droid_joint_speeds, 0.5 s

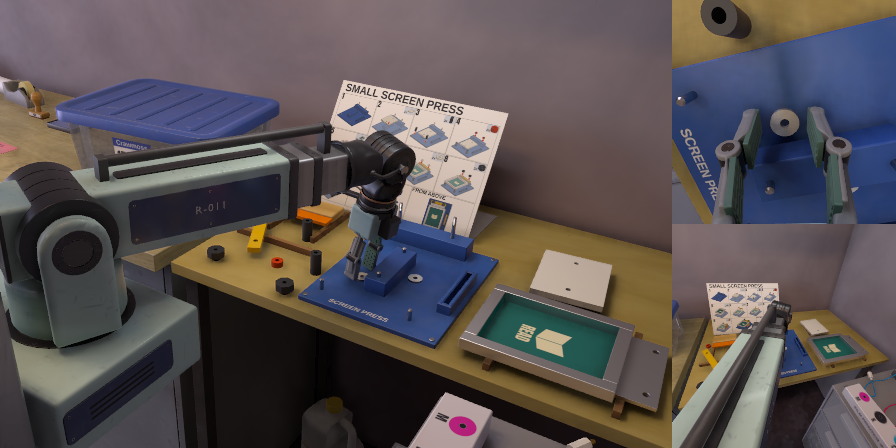R joints 25 89 27 36 10 -91 75, 530 -180 34, 3 17 -99, 98 -18 0, 40. Torso joints 681. Base. Camera -402 -645 644, 78 44 -45, 51 -86 4

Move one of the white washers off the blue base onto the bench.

[0.00, -0.01, 0.000, 0.000, 0.00, 0.01, 0.00, 1.00, 0.000, 0.000, 0.000, 0.000]
